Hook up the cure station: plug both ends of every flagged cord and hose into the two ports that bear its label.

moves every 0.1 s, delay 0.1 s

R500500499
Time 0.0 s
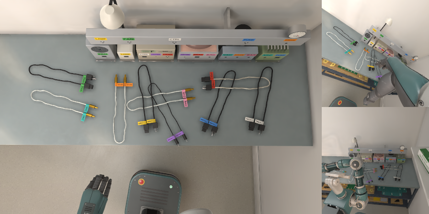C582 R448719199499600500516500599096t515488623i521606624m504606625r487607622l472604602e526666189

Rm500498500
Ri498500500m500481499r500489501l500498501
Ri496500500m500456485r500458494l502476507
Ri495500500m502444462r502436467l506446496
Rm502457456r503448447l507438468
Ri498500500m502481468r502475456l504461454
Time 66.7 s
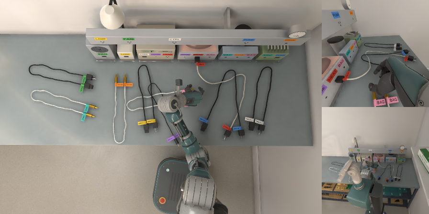C582 R544798311517577562596500473017t515524625i515569625m507543574r490540566l479539560e545801223

R488505493499519500500e446498502
R489504493499519500500e445494503
R489503494499519501500e447490505
R490501494500519501500e450486507
R490500494500519500500e453483509
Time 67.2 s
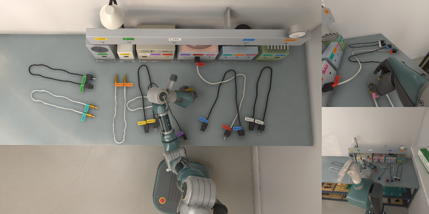C582 R538801308536578551582500443017t515524625i515569625m507543574r490540566l479539560e518799225

R490500494499518500500e457480510
R490500494499518501500e460478512
R491500494500519501500e463475514
R491501494500519501500e466474515
R491503494499518501500e470472516
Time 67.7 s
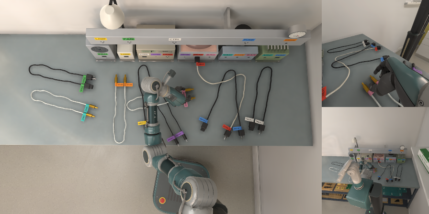C582 R533802304551579533554500416017t515524625i515569625m507543574r490540566l479539560e491786231

R491505494499518501500e474472517
R491507495500519501500e479472519
R492511495500519501500e484473520
R493514495500518501500e489475520
R493515495500515501500e492479517
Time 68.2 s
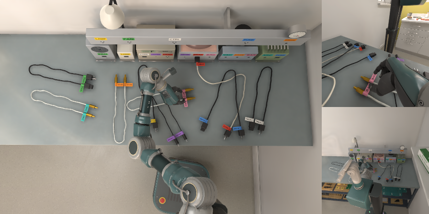C582 R528805301558580515526500403017t515524625i515569625m507543574r490540566l479539560e482774238

R495513496500511501500e495484514
R497507497e498491509
hold
hold
hold
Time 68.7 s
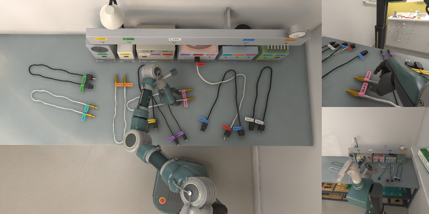C582 R526811300559581505509500400017t515524625i515569625m507543574r490540566l479539560e479767243

R514498499500501504500e501494507
R526500499499501507500e501489514
R531512500495500506500e506486522
R528525502492500503500e514489527
R520526502494500501500e516496521
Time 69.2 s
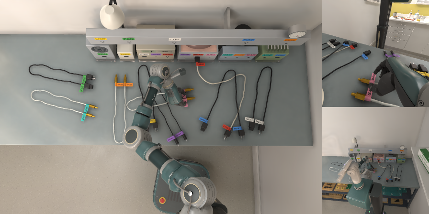C582 R536815300552585501509495401017t515524625i515569625m507543574r490540566l479539560e481762250

R511520500
R505511498
Rt497498500
R502507499499500501500t494497500
Rt492497501
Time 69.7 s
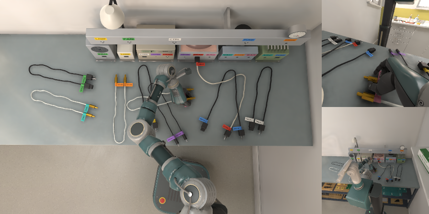C582 R539821300553585499509493401014t521527624i515569625m507543574r490540566l479539560e484763252

Rt490495501
Rt492495501i500499500
Rt494502500i500493499r500500499l500500499
Rt496512497i502483495m500500497r500500497l500500497
Rt498523492i504473490
Rt498527490i504474489m500500497r500500497
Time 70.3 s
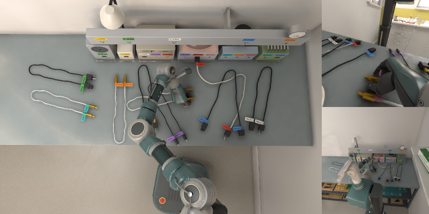C582 R540821301552585499509493401008t521530623i516563624m507543573r490540565l479539559e484763253

R500503496m500500497r500500497l501501498
R501494496m500500497r500500497l501501498
R502483497t497523490i500477489m500500497r500500497l501501498
R506472498500498500500t499522492i498479491m500500497r500500497l500500498
R508469498500495500500t502514495i498487495m500500497l500500498
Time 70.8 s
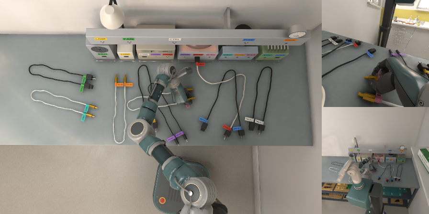C582 R540818301552586498509492401002t517534622i521559623m507543568r490540561l479540555e483762252

R506479498t503508498i496493498m500500497r500501497l500500498
Rt500504499i493500500m500500497l500501498
R501499500500500499500t501509497i498492497m500501498l500501498
Rt500496504i498507504m499500510r499500509l500498507
Rt501496504i499506504l500498508
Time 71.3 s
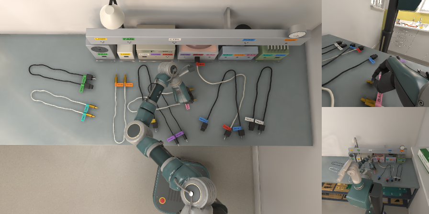C582 R542810301552585500513492401000t514542621i517552622m507544564r491541557l479541552e481761251

R501499498t501498503i499504503
Rt500503501i500498501r500500502
hold
R493500498502501500500t500492500i499506500
R482500497505503501500t500485500i499513500
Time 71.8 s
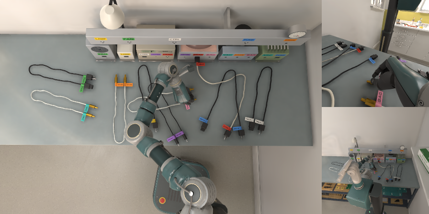C582 R542810301552585500513492401000t515541625i516555626m506543574r490540566l478539560e480761250

R481499496505503501500t500484500i499513500
hold
R502509499499500500500
R508525501495501500500
R509530501495501500500
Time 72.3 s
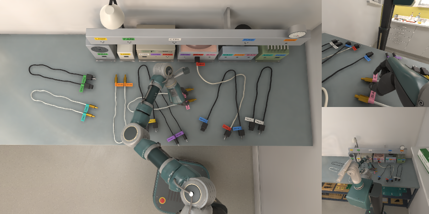C582 R536811300552585502510496401016t515525625i515568626m506544574r490540566l478539560e478760249

R509525500497501500500
R506515499
R502509498
hold
R502507499t493496500
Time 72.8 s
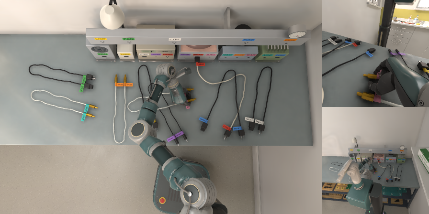C582 R539820300553585498509492401014t520527624i515569626m506544574r490540566l478539560e484764252

Rt491495500
Rt490494501
Rt489494501i500500499
Rt488493501i499500499
Rt487492501
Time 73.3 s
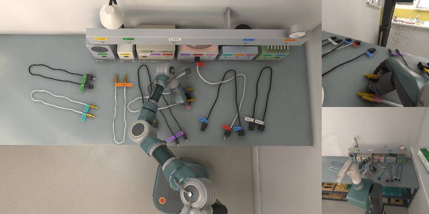C582 R540821301553585498509492401013t520528623i515569625m506544574r490540566l478539560e485764252

Rt486491501
Rt486491501
R500505496498496500500t485490501
R500504493499491498500t488491501e491505487
R499504493499491498500t494500501i500497501
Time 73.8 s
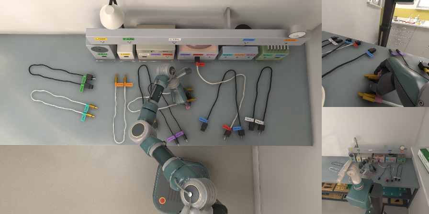C582 R540820300554584499510492401014t518527624i515569625m506544574r490540566l478539560e484765251

Rt497503500
Rt496505500i500496500
Rt496506500i501493500
Ri501493500
Rt494506500
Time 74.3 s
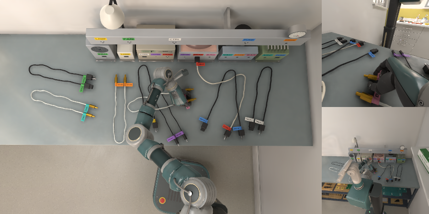C582 R540820300556583504518492402013t521526625i515565626m506543574r490540566l478539560e481766248

Rt494507499i500493499
Rt494507499i500494500
Rt494505499i500497500
Rt495512497i502491497m500500499r500500499l501500499
Rt497524491i504480490m500500497r500500497l501500497
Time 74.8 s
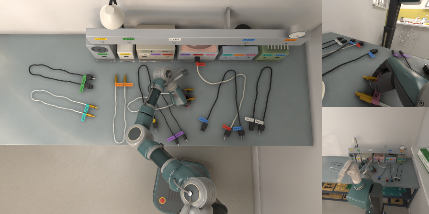C582 R540820300555583503518492402006t521530625i516558626m506543574r490540566l478539560e481766247

Rt498534485i506470484
Rt498534485i505471484m500500497r500500497
Ri505470484m501500497r500500497l501500497
Rt498532486m501500497
Rm500500497r500500497
